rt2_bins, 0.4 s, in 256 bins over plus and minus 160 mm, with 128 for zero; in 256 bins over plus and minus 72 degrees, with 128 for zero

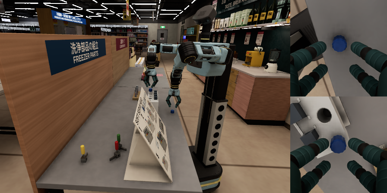R 439 -74 1016, 0 0 -100, 73 -68 0, 24, tips 18 -20 131, 19 20 131, -19 20 131, -19 -20 131. L 293 54 886, 0 0 -100, 87 -49 0, 31, tips 19 24 131, 19 -24 131, -19 -24 131, -19 24 131. Base. Camera 807 1121 1375, -25 -91 -34, -97 26 2

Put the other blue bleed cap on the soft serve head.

0 128 128 125 128 128 205 200 128 128 128 128 128 128 128 128 128 128 128 128 128 128 128 128 128 128 183 128 128 128 128 128 128 128 128 128 128 128 128 128 128 128
